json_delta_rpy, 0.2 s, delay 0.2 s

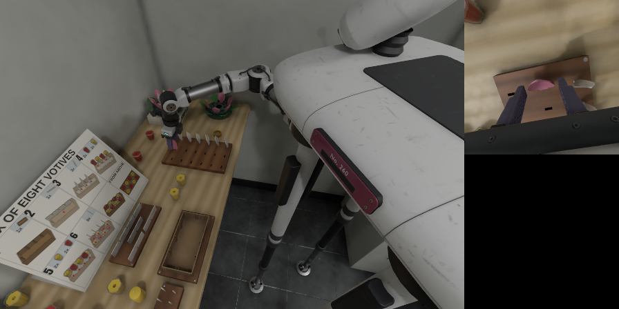R 620 452 60, 7 13 -99, 88 -48 0, 51. Base. Camera -153 407 768, 65 -20 -74, -30 -95 0

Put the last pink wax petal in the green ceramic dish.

{"arm": {"position": {"x": 0.3, "y": 0.5, "z": -2.4}, "rotation": {"roll": 0.2, "pitch": -0.1, "yaw": 0.0}, "grip": 0.35}}
